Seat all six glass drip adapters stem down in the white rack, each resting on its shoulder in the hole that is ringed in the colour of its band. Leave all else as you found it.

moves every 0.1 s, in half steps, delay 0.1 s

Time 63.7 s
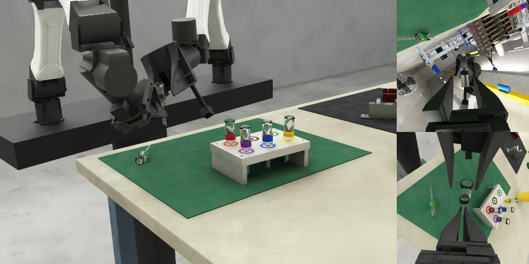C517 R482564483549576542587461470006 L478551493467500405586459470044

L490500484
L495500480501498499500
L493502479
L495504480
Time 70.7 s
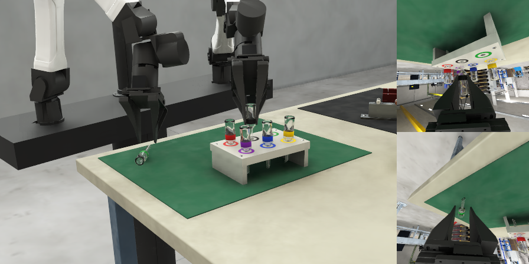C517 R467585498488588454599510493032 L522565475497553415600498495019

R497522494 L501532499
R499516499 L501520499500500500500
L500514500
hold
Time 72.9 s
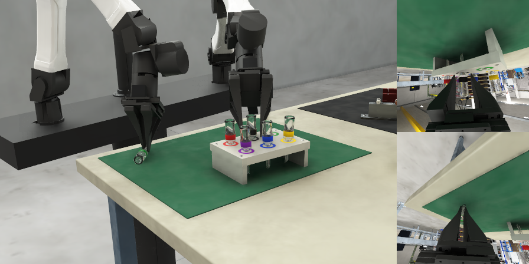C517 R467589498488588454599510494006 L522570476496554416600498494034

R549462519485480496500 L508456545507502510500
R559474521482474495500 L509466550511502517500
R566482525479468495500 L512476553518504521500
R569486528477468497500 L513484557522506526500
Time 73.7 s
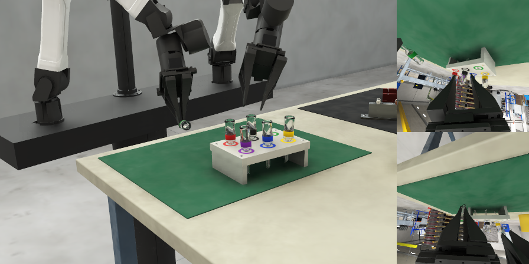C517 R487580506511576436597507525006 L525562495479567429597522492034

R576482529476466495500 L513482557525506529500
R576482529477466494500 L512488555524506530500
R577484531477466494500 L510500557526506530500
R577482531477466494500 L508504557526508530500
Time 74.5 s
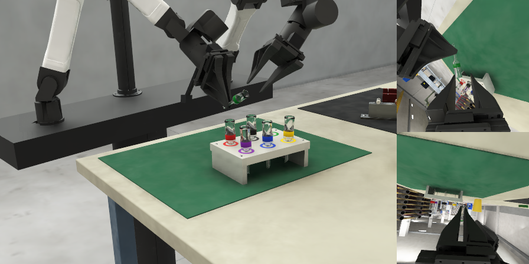C517 R517573520549552430575515564006 L529559518444571457579562499034

R520492506493494498500
L500500503503500503500
R504498501499498499500 L500502500
hold
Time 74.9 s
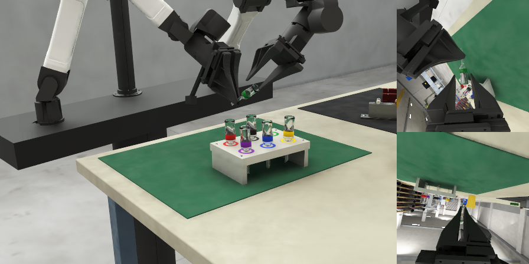C517 R521572522554549431571518568006 L528559521439569461575566501034

hold
hold
R501500501 L496508499501502501500
L492512497503502503500
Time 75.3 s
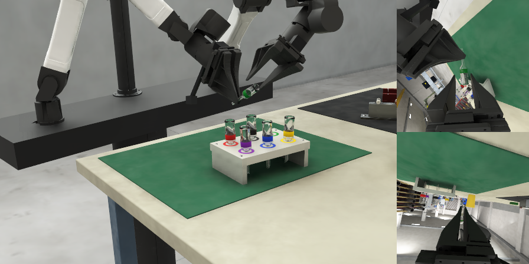C517 R522572522554548431571518568006 L528559521439569461575566501034

L489518494
L482520493503500503500
L479520493
L480518494
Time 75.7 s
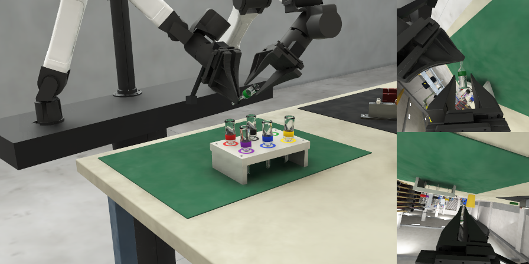C517 R522572522554548431571518568006 L526562519438569462574567502034

L486516494
L492514497
hold
hold
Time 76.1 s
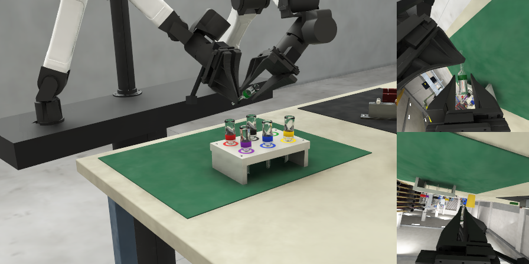C517 R522572522554548431571517568006 L524564518438569462574567502034

hold
L497504500500500500481
hold
hold
hold
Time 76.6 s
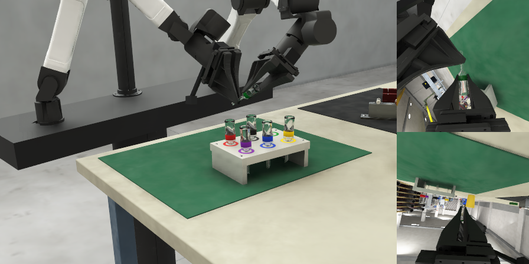C517 R522572522555549432571517569006 L523564518438568462573568502019

hold
L500502500501500499494
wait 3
R500498500499500499526
hold
R500500500
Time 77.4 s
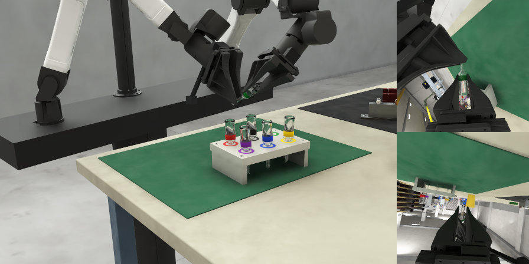C517 R522572522555548432571517569028 L523564518438568462573568502019

hold
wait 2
R499496501 L500498492496500496500
R496492504 L503494483492498491500
R491488508 L506486469483498483500
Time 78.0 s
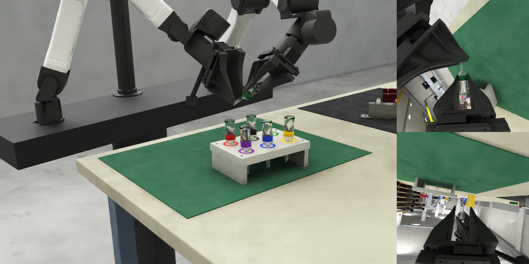C517 R522572522555548432571517569032 L524564518438569462574567501019

R489484511 L508478459478496477500
R488482514500502497500 L509472449471494473500
R487486515 L512472446469494471500
R484488512 L512474444469494471500
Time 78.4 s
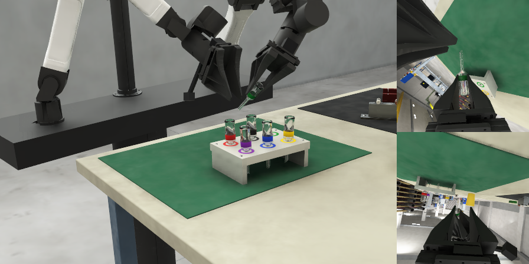C517 R520569524555547431571517568032 L526561509452571449584553494019

R480488508 L511478445469494471500
R476488501 L511478445469494471500
R472488497 L511476448469494471500
R469488494 L512472446469494471500
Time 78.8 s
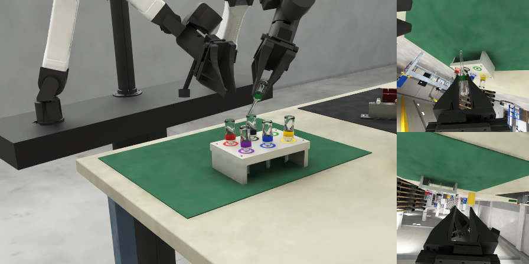C517 R516567525555547431571516568032 L528558498468568434594533489019

R468490492 L512472446469494471500
R468492492 L511472445468494470500
R469492491 L509474449469494471500
R478492491 L508482456473494476500
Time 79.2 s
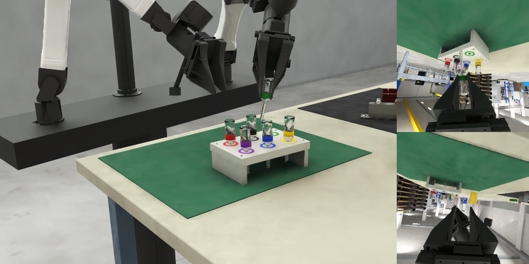C517 R510566523555547431571517568032 L531555488485558420599511489019

R485494493 L506488463478496480500
L503498475485498487500
L502510484492498491500
L499518493
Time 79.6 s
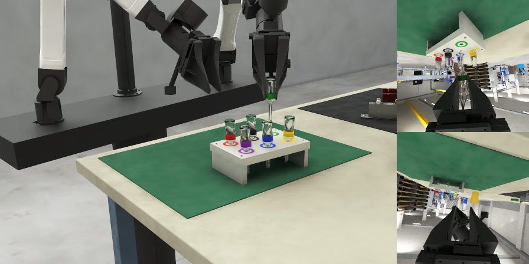C517 R508565522555547431571516568032 L532554482493549413600498491019

L499518499
hold
L497512500
hold
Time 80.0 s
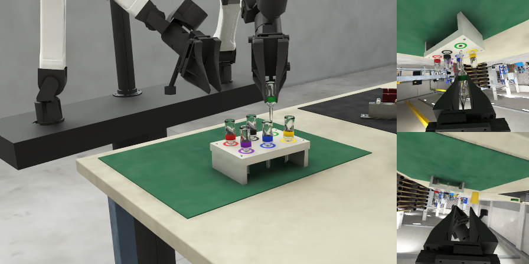C517 R508565522555547431571517568032 L533555482494548413600497492019

hold
hold
L499512499500502500500
L499514499
L496518499
